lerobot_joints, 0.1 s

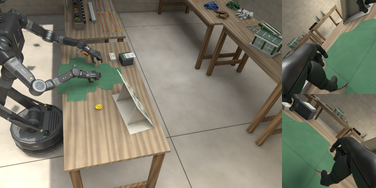R joints 42 30 -61 82 8 -34 52, 606 -113 67, 37 13 -92, 88 25 39, 37, tips 15 11 116, 15 82 116, 6 43 75, -10 40 66, -21 39 60. L joints 38 21 -40 68 48 -31 -14, 638 120 65, 34 -17 -93, -78 49 -38, 37, tips 16 -11 117, 15 -83 116, 6 -44 75, -10 -40 66, -22 -39 60. Torso joints 378. Base. Camera 597 -1569 1324, 20 69 -70, 98 -19 9
{"right_j1.pos": 42.2, "right_j2.pos": 30.1, "right_j3.pos": -61.4, "right_j4.pos": 81.8, "right_j5.pos": 7.9, "right_j6.pos": -34.2, "right_j7.pos": 51.8, "right_grip.pos": 39, "right_thumb_x.pos": 15.5, "right_thumb_y.pos": 10.8, "right_thumb_z.pos": 115.8, "right_index_x.pos": 15.3, "right_index_y.pos": 82.2, "right_index_z.pos": 115.6, "right_middle_x.pos": 6.0, "right_middle_y.pos": 43.3, "right_middle_z.pos": 74.7, "right_ring_x.pos": -9.7, "right_ring_y.pos": 40.1, "right_ring_z.pos": 66.4, "right_little_x.pos": -20.8, "right_little_y.pos": 39.4, "right_little_z.pos": 59.8, "left_j1.pos": 38.5, "left_j2.pos": 21.4, "left_j3.pos": -39.7, "left_j4.pos": 67.6, "left_j5.pos": 48.2, "left_j6.pos": -30.8, "left_j7.pos": -14.1, "left_grip.pos": 39, "left_thumb_x.pos": 16.0, "left_thumb_y.pos": -11.1, "left_thumb_z.pos": 116.6, "left_index_x.pos": 15.2, "left_index_y.pos": -82.8, "left_index_z.pos": 116.1, "left_middle_x.pos": 6.2, "left_middle_y.pos": -43.8, "left_middle_z.pos": 74.6, "left_ring_x.pos": -9.8, "left_ring_y.pos": -40.4, "left_ring_z.pos": 65.6, "left_little_x.pos": -21.7, "left_little_y.pos": -38.6, "left_little_z.pos": 59.7, "t1.pos": 377.6, "forward.pos": 0.0, "left.pos": 0.0, "turn_left.pos": 0.0}

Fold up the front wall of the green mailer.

{"right_j1.pos": 37.4, "right_j2.pos": 30.8, "right_j3.pos": -60.4, "right_j4.pos": 94.2, "right_j5.pos": 3.1, "right_j6.pos": -48.9, "right_j7.pos": 57.4, "right_grip.pos": 33, "right_thumb_x.pos": 15.5, "right_thumb_y.pos": 14.8, "right_thumb_z.pos": 107.8, "right_index_x.pos": 15.3, "right_index_y.pos": 79.2, "right_index_z.pos": 108.6, "right_middle_x.pos": 6.5, "right_middle_y.pos": 43.4, "right_middle_z.pos": 74.6, "right_ring_x.pos": -9.8, "right_ring_y.pos": 40.2, "right_ring_z.pos": 66.0, "right_little_x.pos": -20.5, "right_little_y.pos": 39.4, "right_little_z.pos": 59.8, "left_j1.pos": 40.6, "left_j2.pos": 23.0, "left_j3.pos": -43.8, "left_j4.pos": 71.6, "left_j5.pos": 54.0, "left_j6.pos": -38.0, "left_j7.pos": -18.9, "left_grip.pos": 32, "left_thumb_x.pos": 15.0, "left_thumb_y.pos": -14.1, "left_thumb_z.pos": 108.6, "left_index_x.pos": 16.2, "left_index_y.pos": -78.5, "left_index_z.pos": 108.9, "left_middle_x.pos": 7.0, "left_middle_y.pos": -43.6, "left_middle_z.pos": 74.4, "left_ring_x.pos": -9.9, "left_ring_y.pos": -41.0, "left_ring_z.pos": 66.1, "left_little_x.pos": -21.5, "left_little_y.pos": -38.6, "left_little_z.pos": 59.7, "t1.pos": 376.4, "forward.pos": -0.2, "left.pos": 0.0, "turn_left.pos": 0.0}
